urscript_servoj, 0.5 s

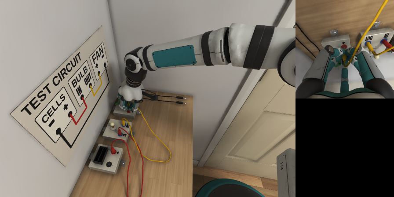R joints 5 41 75 5 52 -50, 759 -37 929, 23 5 -97, 72 67 21, 7, tips 0 -13 144, 11 -3 143, 5 9 143, -7 9 142, -12 -4 144. Torso joints 602. Camera 464 326 1452, 33 -61 -72, -88 -47 -1
servoj([0.0790, 0.7085, 1.3029, 0.0907, 0.9024, -0.8640])
rq_move(243)
set_thumb([0.000, -0.013, 0.144])
set_index([0.011, -0.003, 0.143])
set_middle([0.005, 0.009, 0.143])
set_ring([-0.007, 0.009, 0.142])
set_little([-0.012, -0.004, 0.144])
set_torso([0.602])

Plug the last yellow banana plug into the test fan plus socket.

servoj([0.0779, 0.7284, 1.2928, 0.0906, 0.8933, -0.8633])
rq_move(255)
set_thumb([0.000, -0.007, 0.141])
set_index([0.003, -0.001, 0.139])
set_middle([0.001, 0.002, 0.139])
set_ring([-0.003, 0.004, 0.139])
set_little([-0.004, -0.001, 0.139])
